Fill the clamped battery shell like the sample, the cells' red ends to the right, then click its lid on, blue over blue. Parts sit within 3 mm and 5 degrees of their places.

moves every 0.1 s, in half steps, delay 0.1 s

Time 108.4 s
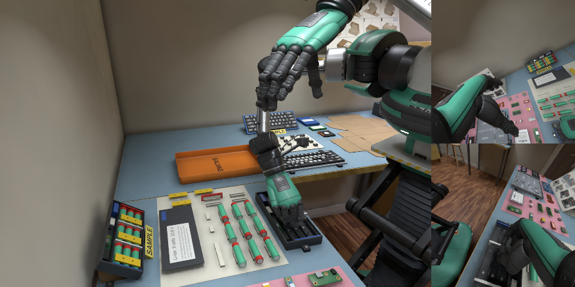C524 R551622401528595510513507401000t517538606i519552608m507545563r490543556l478542551e550539493 L531527365500600500590500543096t515512623i521394624m504394625r487393622l472396602e603524323

R502510501
R502508501
R502506501
hold
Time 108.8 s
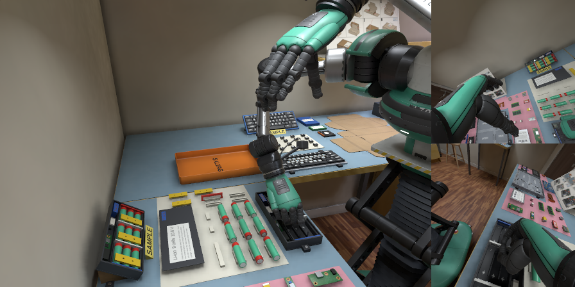C524 R551624401528595510513507401000t517538606i519552608m507545563r490543556l478542551e550540493 L531527365500600500590500543096t515512623i521394624m504394625r487393622l472396602e603524323

hold
hold
R502498501t501502499i501497498
R502496501t501500500i500499500
Rt500499500i500501500
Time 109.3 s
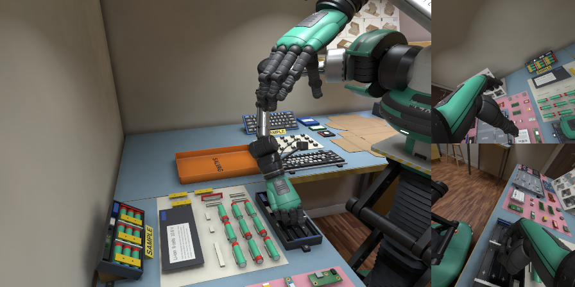C524 R552624401529595510513507401000t518537606i519552608m507545563r490543556l478542551e550541493 L531527365500600500590500543096t515512623i521394624m504394625r487393622l472396602e603524323

R500494500t500498500i500502500
R498490499t499497500i499503500
R496482501t500494501i499508500m500499505r500498504l501498502
R488470507499500502500t500497500m500498507r500499504l500499503e502482509
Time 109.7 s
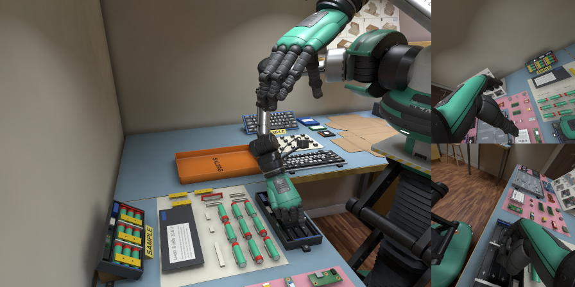C524 R551622401528595510513507401000t517535606i519554608m507545563r490543556l478542551e550540493 L531527365500600500590500543096t515512623i521394624m504394625r487393622l472396602e603524323

R472462517501500504500t500499500m500498507r500498507l501498506
R444472533500500508500m499500506l500499504
R419490547501500511500r500500504
R402502556500500515500m500500502r500500502l500500502
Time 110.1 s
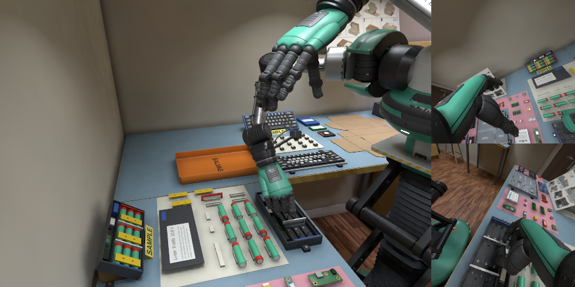C524 R543617405524596510513507401004t517533607i518561608m506543572r490540563l478539557e551537496 L531527365500600500590500543096t515512623i521394624m504394625r487393622l472396602e603524323

R397506559501498517500m500501502r500500502l501499502e508498515
R394506562501498517500l501500502e505496510
R396504561502500515500r500500501e503498505
R396506561501500517500l500500501e501502502
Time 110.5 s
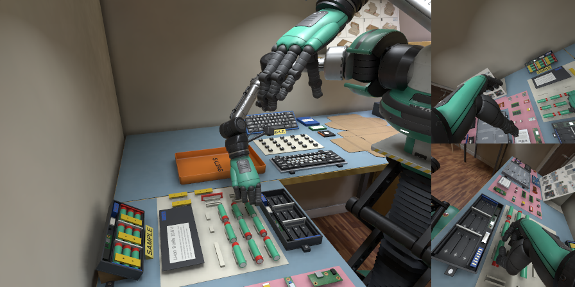C524 R520618419513599511512509401004t517533607i518561608m506544574r490540565l479539559e553537500 L531527365500600500590500543096t515512623i521394624m504394625r487393622l472396602e603524323

R396508561501500517500e497506495
R401508558500500515500e495508490
R411510553500500515500e492510485
R437514537501498511500
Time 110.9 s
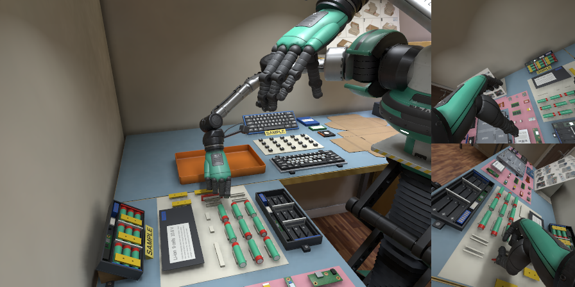C524 R502620430504599510511510401004t517533607i518561608m506544574r490540566l479539559e552538499 L531527365500600500590500543096t515512623i521394624m504394625r487393622l472396602e603524323

R462516522502500507500
R485516508501500504500
R495508503
R500504500
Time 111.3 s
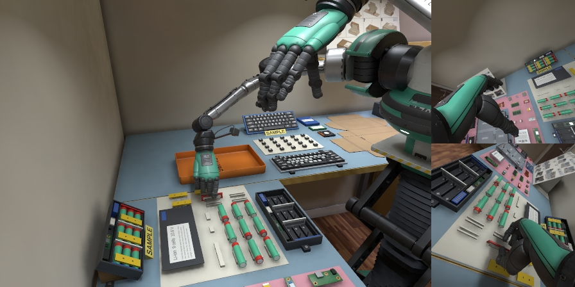C524 R494623434499599511511511401004t517533607i518561608m506544574r490540566l479539559e551540496 L531527365500600500590500543096t515512623i521394624m504394625r487393622l472396602e603524323

hold
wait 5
R500500500
R500504500
R500510500
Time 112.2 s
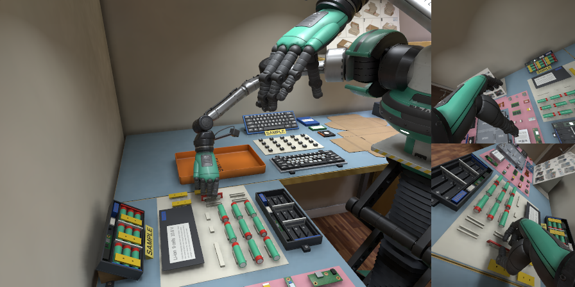C524 R494623435499599511511511401004t517533607i518561608m506544574r490540566l479539559e551540496 L531527365500600500590500543096t515512623i521394624m504394625r487393622l472396602e603524323

R500514500
R500510500
R500506500
hold
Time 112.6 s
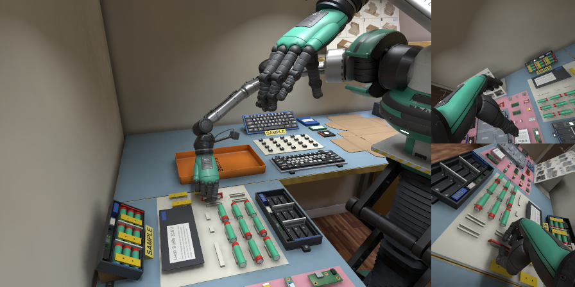C524 R494625435499599511511511401004t517533607i518561608m506544574r490540566l479539559e551541496 L531527365500600500590500543096t515512623i521394624m504394625r487393622l472396602e603524323

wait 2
Rt500505500i500494500
hold
Ri501494500
Ri501494499
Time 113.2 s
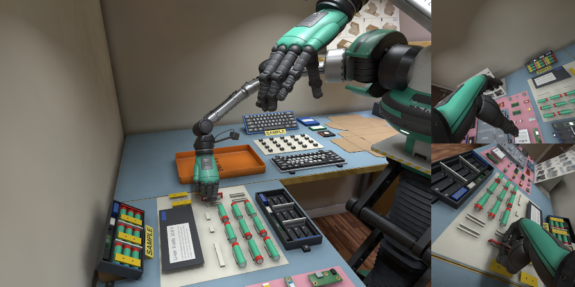C524 R494626435499599511511511401000t517536607i518557609m506544574r490540566l479539559e551541496 L531527365500600500590500543096t515512623i521394624m504394625r487393622l472396602e603524323

hold
Rt500501500
R502494501t500499499
R502482501t501502497i501496497m500500497r500500498l500501498
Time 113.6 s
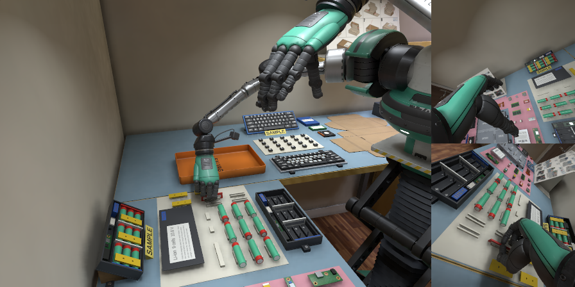C524 R494626435499599511511511401000t517537607i519553609m506544574r490540566l479539559e551541496 L531527365500600500590500543096t515512623i521394624m504394625r487393622l472396602e603524323

R504464499t501504497i501494496r500500497l501500497
R510444501i501495497m500500497l501501497
R535444502499500498500m500500497r500500497l501501497
R568462502m500500497r500500497
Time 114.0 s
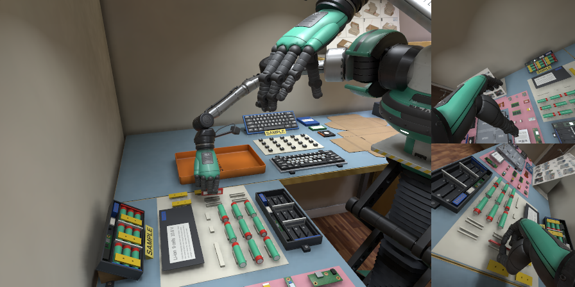C524 R495619434499599511511511401000t517537606i519551607m506544571r490540563l479539557e552539498 L531527365501600500590500543096t515512623i521394624m504394625r487393622l472396602e603524323

R599486502497500495500m500500497l500500498e538480561
R618498504495500494500t500506497i500496498m500500497r500500497l500500498e544484563
R628504505496500493500
R632506504496500493500m500500497r500501497l500501498
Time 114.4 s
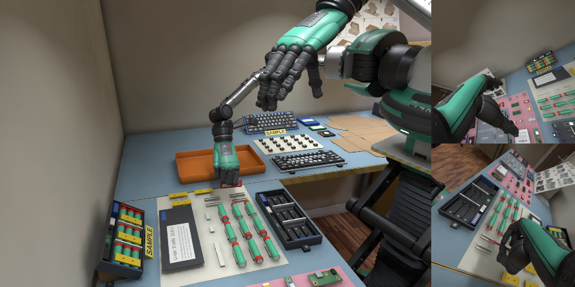C524 R513615435501600509512509401000t518536606i520551607m506544568r490540560l479540554e560535510 L531527365500600500590500543096t515512623i521394624m504394625r487393622l472396602e603524323

R625508502496500493500
R610514501495500494500m500500497l500501498
R583516502495500494500m500501498r499501499
R548514502
